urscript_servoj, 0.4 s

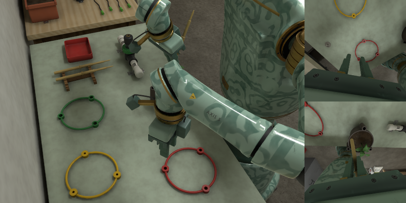R joints 104 2 -85 90 -117 135 14, 358 26 246, -33 -19 -93, 47 -88 1, 11. L joints 100 66 -85 118 132 -116 50, 433 308 204, 0 0 -100, -65 -76 0, 28. Torso joints 285. Base. Camera 546 719 793, -12 -69 -71, -98 18 0
servoj([1.8109, 0.0271, -1.4753, 1.5706, -2.0349, 2.3612, 0.2510]) # right
rq_move(230) # right
servoj([1.7509, 1.1522, -1.4888, 2.0516, 2.3010, -2.0287, 0.8735]) # left
rq_move(190) # left
set_torso([0.285])
set_base([0.000, 0.000, 0.0000])

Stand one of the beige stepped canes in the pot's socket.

servoj([1.7980, -0.1705, -1.6605, 1.4162, -1.8750, 2.5155, 0.0127]) # right
rq_move(254) # right
set_base([0.000, 0.000, -0.0001])
